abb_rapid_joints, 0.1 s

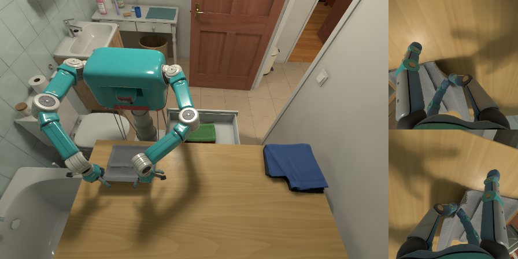R joints 101 23 -108 56 123 -70 -105, 557 -81 926, -5 2 -100, -86 51 5, 0, tips 0 2 121, 81 0 120, 0 16 121, -75 0 122. L joints 84 39 -78 70 -86 84 78, 554 175 928, -4 -2 -100, 85 52 -4, 0, tips 0 -2 121, 76 0 121, 0 -16 121, -75 0 122. Torso joints 447. Base. Camera 884 376 1881, -57 2 -82, -3 100 4
T_ROB_R: MoveAbsJ [101.1,22.7,-108.2,56.4,123.0,-69.8,-105.0], vmax, fine, tool0;
T_ROB_R: g_MoveTo 0.4;
T_ROB_R: Set_thumb [0.0,1.8,120.5];
T_ROB_R: Set_index [80.5,0.0,120.3];
T_ROB_R: Set_middle [0.0,15.6,120.9];
T_ROB_R: Set_ring [-74.6,0.0,121.9];
T_ROB_L: MoveAbsJ [83.9,38.7,-78.5,69.5,-85.6,83.8,78.1], vmax, fine, tool0;
T_ROB_L: g_MoveTo 0.5;
T_ROB_L: Set_thumb [0.0,-2.4,120.5];
T_ROB_L: Set_index [76.1,0.0,121.4];
T_ROB_L: Set_middle [0.0,-16.3,121.4];
T_ROB_L: Set_ring [-75.4,0.0,121.9];
Set_torso [447.4];
Set_base [0.0,0.0,0.0];

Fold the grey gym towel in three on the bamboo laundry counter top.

T_ROB_R: MoveAbsJ [103.1,25.6,-107.5,63.7,121.2,-69.0,-106.8], vmax, fine, tool0;
T_ROB_R: g_MoveTo 0.0;
T_ROB_R: Set_thumb [0.0,23.0,101.4];
T_ROB_R: Set_index [85.3,0.0,116.8];
T_ROB_R: Set_middle [0.0,-18.3,95.7];
T_ROB_R: Set_ring [-74.7,0.0,121.8];
T_ROB_L: MoveAbsJ [84.5,41.1,-78.1,75.4,-85.5,84.7,75.4], vmax, fine, tool0;
T_ROB_L: g_MoveTo 0.0;
T_ROB_L: Set_thumb [0.0,-23.9,102.2];
T_ROB_L: Set_index [75.7,0.0,121.6];
T_ROB_L: Set_middle [0.0,17.6,96.1];
T_ROB_L: Set_ring [-75.4,0.0,121.5];
Set_base [0.2,0.0,0.0];
